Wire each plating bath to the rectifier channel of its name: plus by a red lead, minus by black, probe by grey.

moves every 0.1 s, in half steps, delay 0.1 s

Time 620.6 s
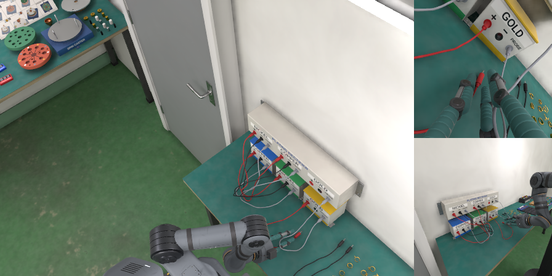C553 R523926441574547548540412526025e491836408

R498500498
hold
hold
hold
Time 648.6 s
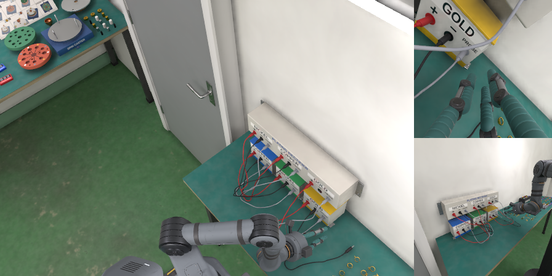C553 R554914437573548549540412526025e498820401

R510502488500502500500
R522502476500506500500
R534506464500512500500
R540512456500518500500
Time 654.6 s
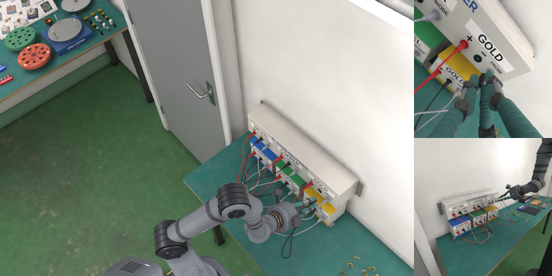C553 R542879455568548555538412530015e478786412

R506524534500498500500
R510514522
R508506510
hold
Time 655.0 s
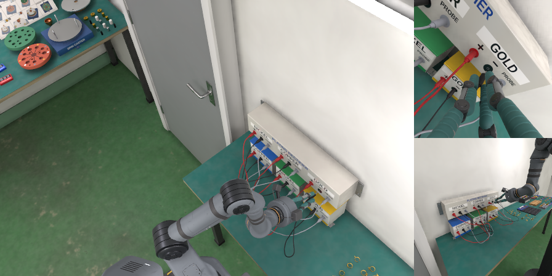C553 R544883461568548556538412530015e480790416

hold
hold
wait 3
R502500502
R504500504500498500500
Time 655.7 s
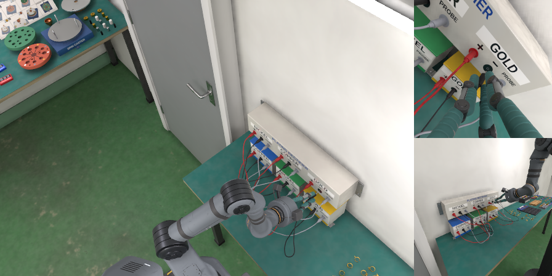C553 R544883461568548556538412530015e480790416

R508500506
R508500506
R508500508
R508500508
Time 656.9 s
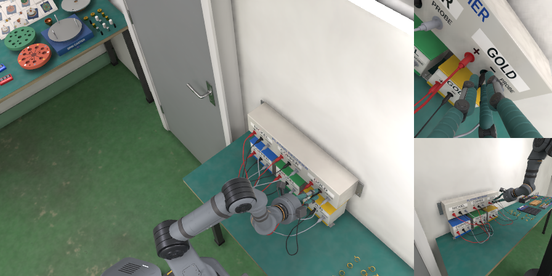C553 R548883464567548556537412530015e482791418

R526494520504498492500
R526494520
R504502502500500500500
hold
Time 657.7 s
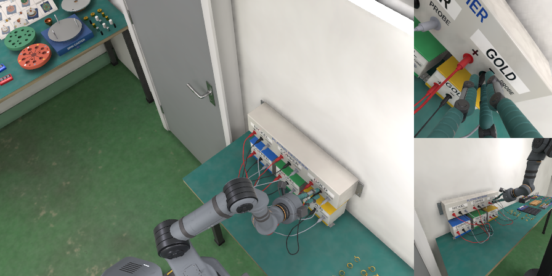C553 R549883464567547557536412530015e483792418

R500502500
R498502500
hold
R498502498
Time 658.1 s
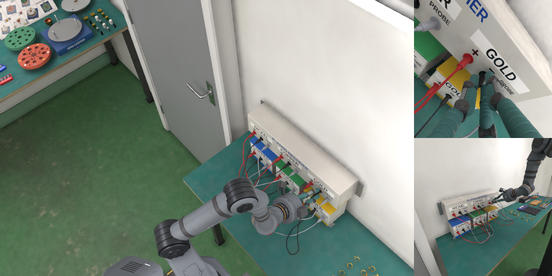C553 R549883464568547557536412530015e483792418

hold
hold
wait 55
R498502500498500502510
hold
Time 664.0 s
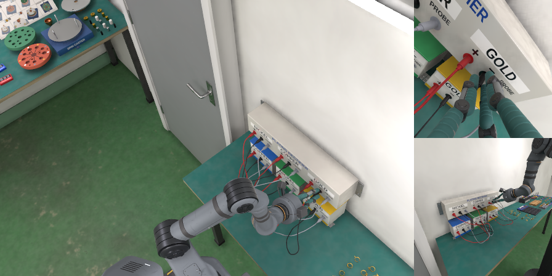C553 R549883464568547557536412530015e483792418

hold
hold
R500498498
R494488496
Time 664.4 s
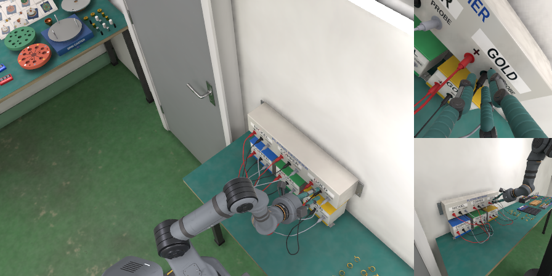C553 R549884464567548556537412530025e482792418

R484476492
R466466492500502502500
R450462494500504502540
R430468503500504500540
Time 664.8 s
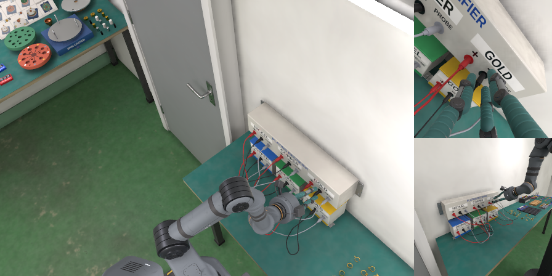C553 R543878463568548556538412530025e475785416

R416476513500506500540
R408478515500506500540
R406478515500502500540e416476505
R406480513500500500540e410480495
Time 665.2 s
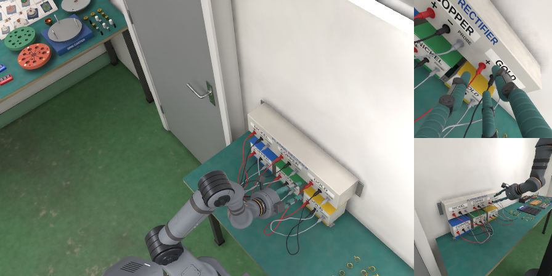C553 R524872465569548553539412529054e458778418

R406480509500500500540e412486491
R418480503500500500540e422484483
R432480497500500500540e434484479
R450484492500500500540e452486480
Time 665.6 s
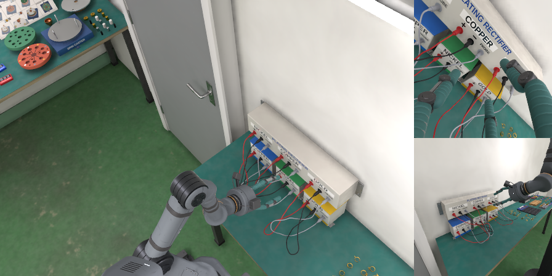C553 R505867466569548554538412529089e441775415

R468486490500500500534e466488478
R484492492
hold
hold
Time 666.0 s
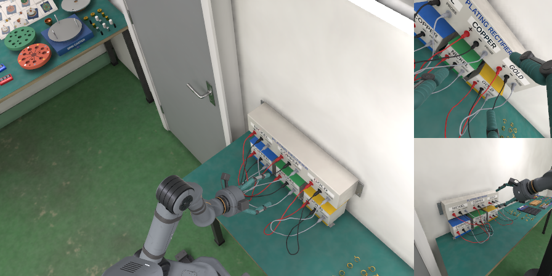C553 R499865464569548554539412528125e436773412

hold
hold
hold
hold
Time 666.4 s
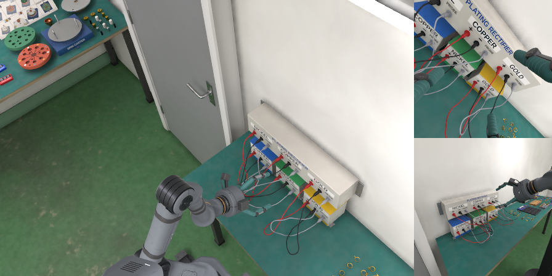C553 R499865464569548554539412529128e437773412

hold
hold
hold
hold
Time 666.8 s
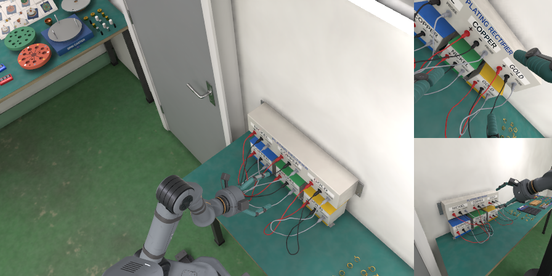C553 R499865464569548554539412529128e437773412

hold
hold
hold
hold
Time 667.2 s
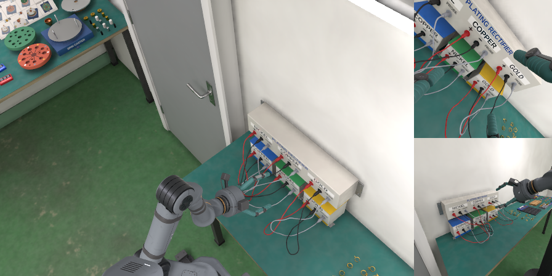C553 R499865464569548554539412529128e437773412

done
